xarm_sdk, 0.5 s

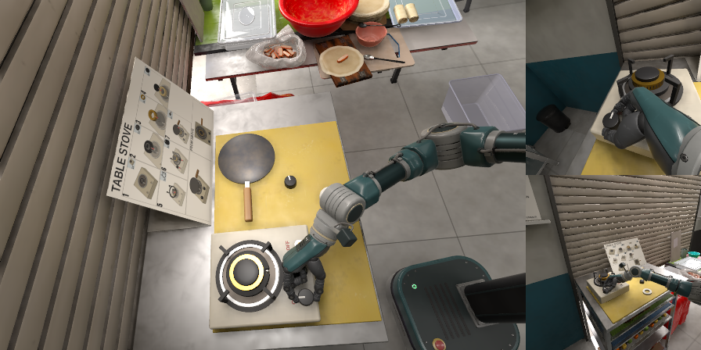R 616 -121 936, 6 76 -64, 100 -9 -1, 17, tips 17 24 124, 15 67 124, 7 45 63, -10 43 56, -22 42 51. Base. Camera 638 -76 1622, 1 -47 -88, -97 19 -12
arm.set_servo_cartesian([615.6, -121.2, 935.6, -179.3, -50.1, 84.4])
arm.set_gripper_position(147)
arm.move_thumb(17.3, 24.2, 124.1)
arm.move_index(14.8, 66.9, 124.4)
arm.move_middle(6.6, 44.8, 62.7)
arm.move_ring(-9.9, 43.0, 55.9)
arm.move_little(-21.7, 41.7, 51.0)
base.move(0.0, 0.0, 0.0)

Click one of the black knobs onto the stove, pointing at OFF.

arm.set_servo_cartesian([615.0, -122.0, 936.3, -179.2, -50.2, 84.3])
arm.set_gripper_position(31)
arm.move_thumb(17.6, 23.8, 124.0)
arm.move_index(14.5, 67.8, 124.9)
arm.move_middle(6.6, 44.8, 62.6)
arm.move_ring(-10.0, 43.2, 55.7)
arm.move_little(-21.1, 41.0, 51.8)
base.move(0.0, -0.1, 0.0)
